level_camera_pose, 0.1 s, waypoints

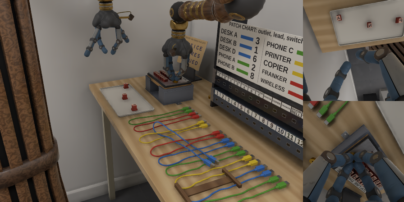R 108 428 1197, -2 100 4, -49 -5 87, 7, tips 0 -13 178, 14 0 179, 1 13 178, -14 2 179. L -196 325 1265, 0 100 0, 86 0 -50, 22, tips 0 21 179, 146 0 158, 0 -21 179, -146 0 157. Camera 550, 0 42 91, 100 0 0
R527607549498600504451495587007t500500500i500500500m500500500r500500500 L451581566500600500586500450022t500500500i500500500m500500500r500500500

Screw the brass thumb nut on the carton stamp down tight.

R527608549499600504491496600000t500502499i493500497m499495498r507498496 L451581566500600500586500449022t500499499r502500501
